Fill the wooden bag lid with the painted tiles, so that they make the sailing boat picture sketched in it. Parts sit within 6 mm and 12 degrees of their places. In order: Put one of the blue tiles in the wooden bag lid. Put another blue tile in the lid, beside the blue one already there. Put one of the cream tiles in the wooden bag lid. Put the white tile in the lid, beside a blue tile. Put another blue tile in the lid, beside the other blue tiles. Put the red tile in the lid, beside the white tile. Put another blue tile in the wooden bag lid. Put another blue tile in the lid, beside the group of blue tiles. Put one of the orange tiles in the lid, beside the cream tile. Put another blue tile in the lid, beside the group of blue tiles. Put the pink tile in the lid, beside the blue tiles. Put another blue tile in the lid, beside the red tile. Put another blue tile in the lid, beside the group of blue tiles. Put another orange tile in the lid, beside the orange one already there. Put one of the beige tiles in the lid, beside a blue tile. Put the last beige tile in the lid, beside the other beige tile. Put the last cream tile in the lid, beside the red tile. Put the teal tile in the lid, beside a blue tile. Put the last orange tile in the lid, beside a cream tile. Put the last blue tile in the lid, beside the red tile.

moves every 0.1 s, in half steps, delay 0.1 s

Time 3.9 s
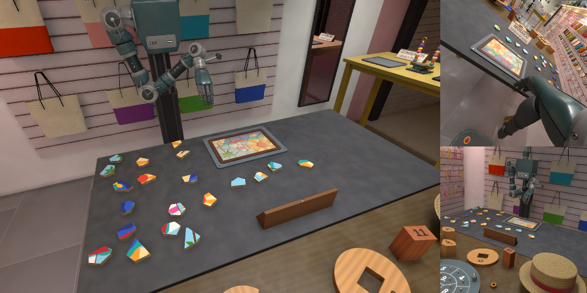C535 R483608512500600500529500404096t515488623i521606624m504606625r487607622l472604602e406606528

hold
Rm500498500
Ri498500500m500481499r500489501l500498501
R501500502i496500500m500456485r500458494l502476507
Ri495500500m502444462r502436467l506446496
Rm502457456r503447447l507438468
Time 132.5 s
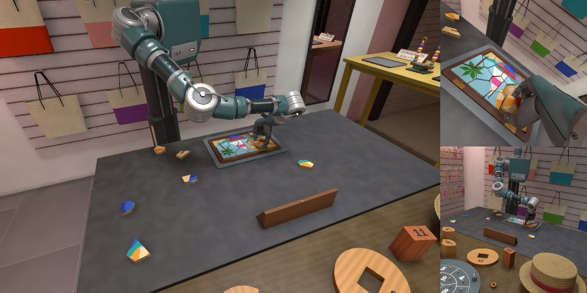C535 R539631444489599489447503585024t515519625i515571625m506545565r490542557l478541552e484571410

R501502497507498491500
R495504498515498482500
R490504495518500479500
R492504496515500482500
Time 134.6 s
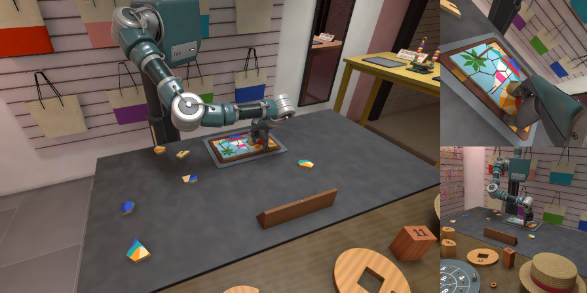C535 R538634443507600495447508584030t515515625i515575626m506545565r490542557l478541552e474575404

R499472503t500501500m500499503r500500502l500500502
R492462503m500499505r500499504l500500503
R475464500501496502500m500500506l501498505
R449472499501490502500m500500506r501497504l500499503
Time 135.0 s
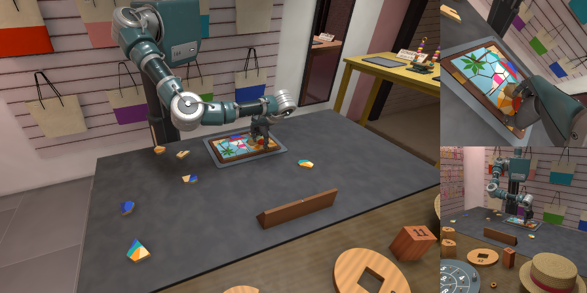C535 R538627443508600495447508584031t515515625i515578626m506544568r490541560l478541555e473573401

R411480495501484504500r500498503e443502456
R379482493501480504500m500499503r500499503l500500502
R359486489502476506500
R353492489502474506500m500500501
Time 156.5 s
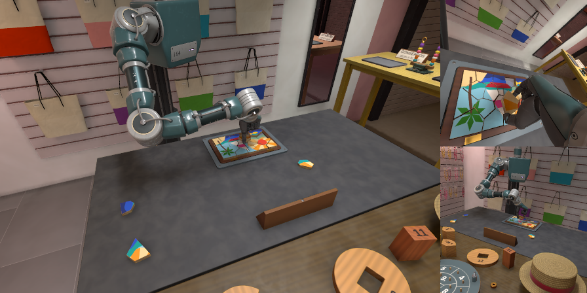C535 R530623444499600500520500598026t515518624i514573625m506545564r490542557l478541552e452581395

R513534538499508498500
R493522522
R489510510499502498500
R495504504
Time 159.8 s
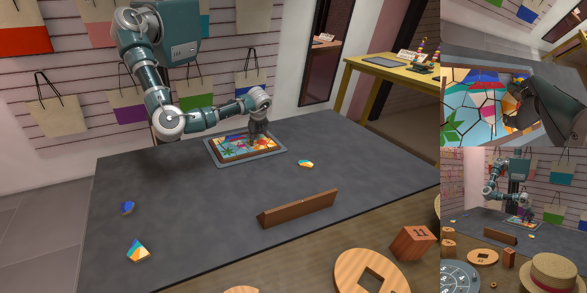C535 R532631451494598481524520595035t515512625i515581626m506544567r490542559l478541553e460582400

R485470480500502500500m500500505l500500503
R466478457502504499500m500499504r500500502l500501503
R442484423504508499500l501500502
R422484398506510498500r500500502l501499502
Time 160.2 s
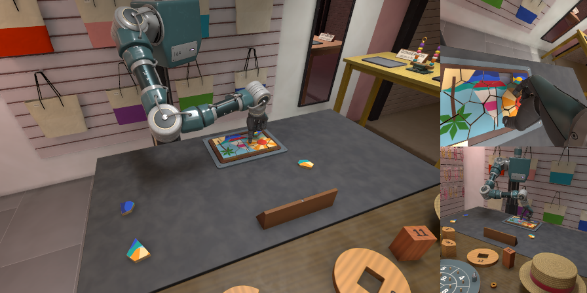C535 R528625444494598481526520595036t515511625i515582626m506544573r490541562l478540558e451580393

R411486383506510498500r500500502
R408488380506510498500r500500502
R409492377506512498500
R409494377504512499500r500499501
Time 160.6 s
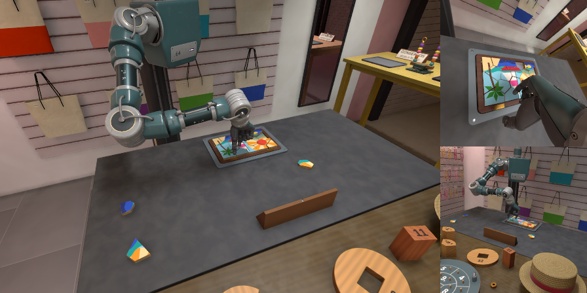C535 R510623420495599486534515593036t515511625i515582626m506543574r490541565l479539559e425572383

R409496377504510499500r500499501e390440475
R407498378506510498500e401438483
R408500375506512498500e410440491
R406504376504512499500
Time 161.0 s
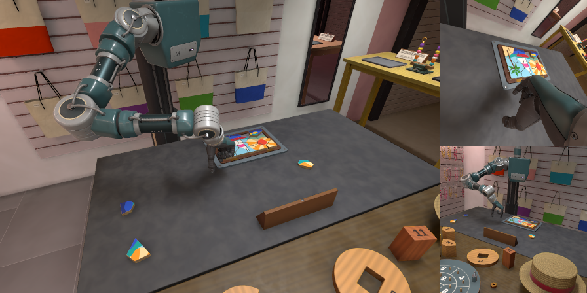C535 R493623397495599490540511591036t515511625i515582626m506543574r490540566l479539559e408563379

R408506375504512499500
R409508377505510496500
R409512377505510496500
R407516378503510497500
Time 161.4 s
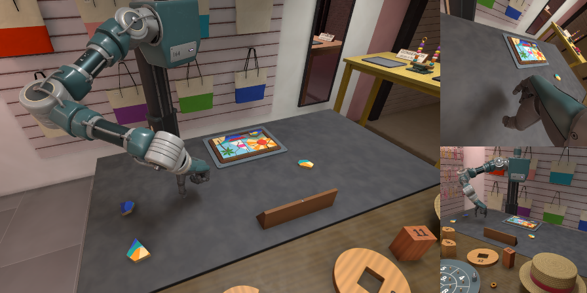C535 R471624367497600495549506587036t515511625i515582626m506543574r490540566l479539559e393552380

R407518378503510497500
R408518381503510497500
R419518393502510499500
R434518413502508499500
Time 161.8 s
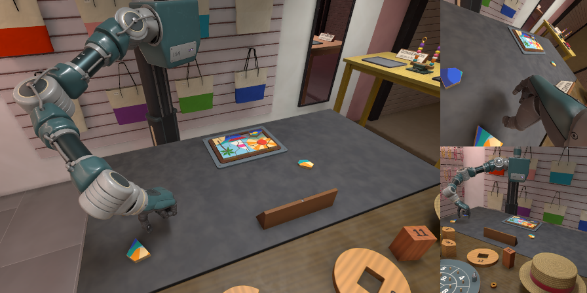C535 R452629341500600499555501583036t515511625i515582626m506543574r490540566l479539559e396554379

R458514445
R478508474500502500500
R492502494
hold
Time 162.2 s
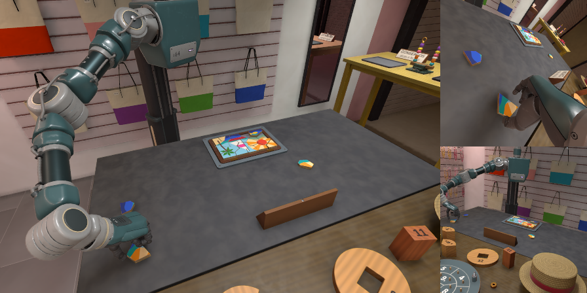C535 R444631330501600500558499581036t515511625i515582626m506543574r490540566l479539559e402556378

hold
hold
hold
hold
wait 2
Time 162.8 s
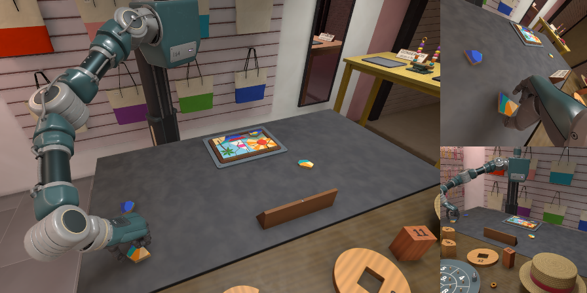C535 R444631330500600500558500581036t515511625i515582626m506543574r490540566l479539559e402556378

R500498506
hold
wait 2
R499502503t500505500i500495500
R499508503
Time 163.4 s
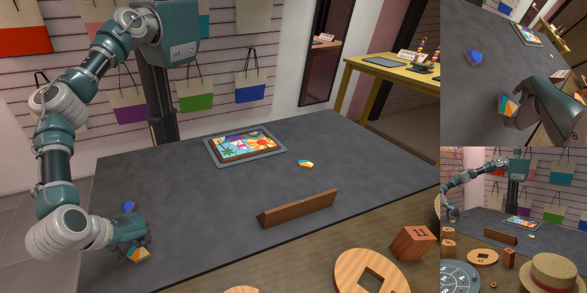C535 R444631331500600500558500581036t515511625i515582626m506543574r490540566l479539559e402556378

R499516503501498502500i500495500
R499522504t500504500i500495500
R499520504t500504500i500495500
R498512505t500504500i500495500
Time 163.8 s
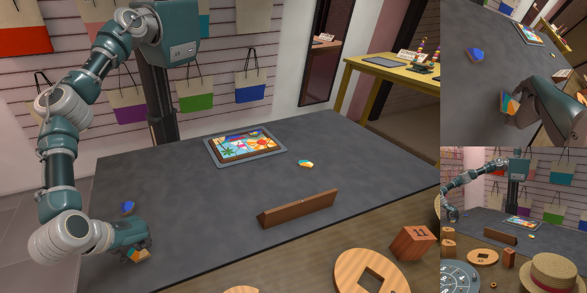C535 R444635330499600501557500582027t515517625i515575626m506543574r490540566l479539559e405558378

Rt500504500i500494500
Rt500504500i500494500
Rt500502499i500498499
Rt500506499i500494499m500500499r500500499l500501499
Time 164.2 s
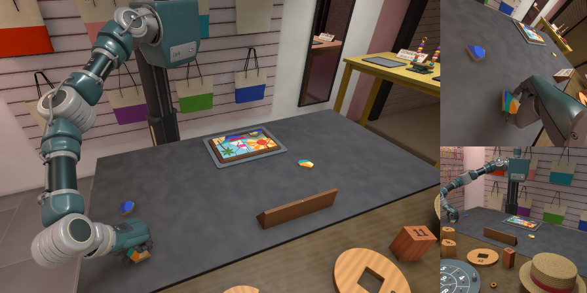C535 R444637331499600500557500582023t515519625i515571626m506543574r490540566l479539559e405559378

R501490504t501508498i501493498m500500497r500500497l501500497e503490497
R501480504
R499464504t501508499i501492499m500500497r500500497l501500497
R503456509m500500497r500500497l500500498
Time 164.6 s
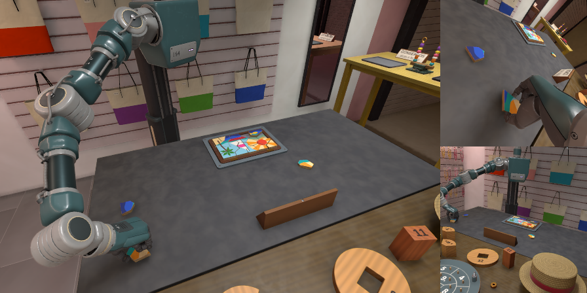C535 R444634330499600500557500582022t515520624i516571625m506543571r490540563l479539557e403556377

R515460526499504498500m500500497l500500498
R533472546500506500500m500500497r500500497l500500498
R556480578500508500500
R578482604500510500500t500508499m500500497r500501498l500501498
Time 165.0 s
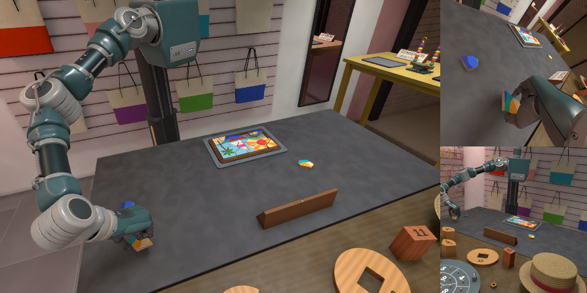C535 R449627337499600500560501580022t515520624i515570626m506543568r490540560l479539554e394552379

R589484622500512500500
R592484627500514500500e477484506
R596488630501514497500m500501499r499501499l500501499e492496503
R596490630501514497500e504508501
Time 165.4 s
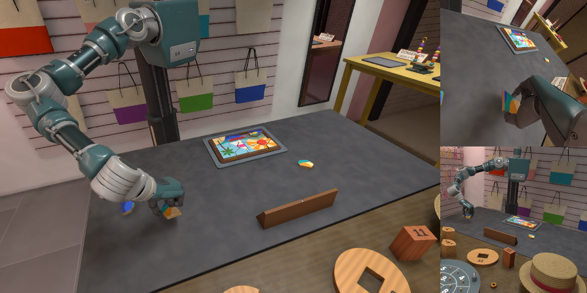C535 R464624358498600499565501576021t515520624i515570626m506543565r490541559l479540553e389549381

R596494630501514497500
R597494627499516498500
R595496628500516500500
R596498630502514499500
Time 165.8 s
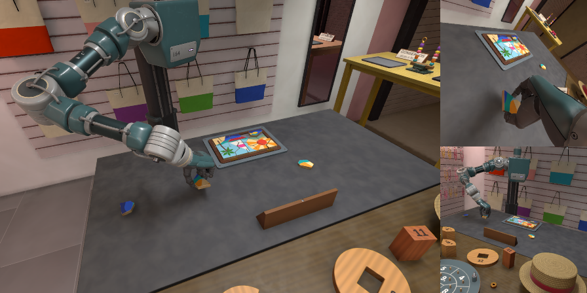C535 R487623387499600499574501567022t515520624i515570626m506544565r490541558l478541552e395556381

R596502630502514499500
R595504628499514498500
R593506629499514498500
R595506628500514500500
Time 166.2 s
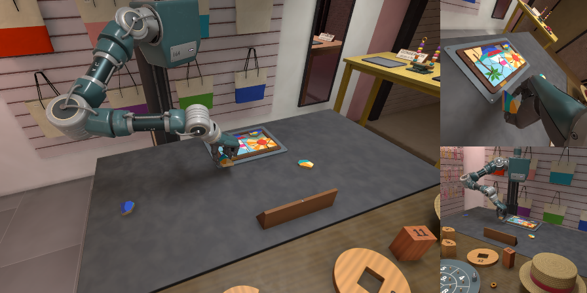C535 R507623413500600500580501560022t515520624i515570626m506544565r490541558l478541552e411571384

R595510628500514500500
R595512628500516500500
R593516629499516498500
R592516627499514498500
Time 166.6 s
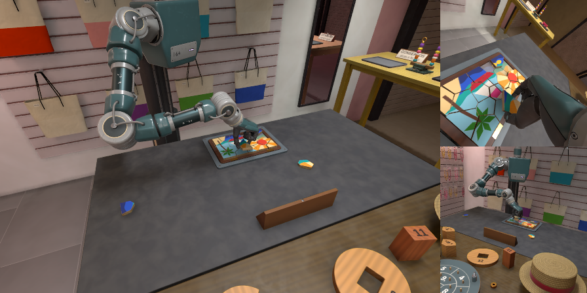C535 R526625440499600500586501551022t515520624i515570626m506544565r490541558l478541552e435586396

R584516615499512498500
R569514597499510498500
R546512565499508498500
R522508535
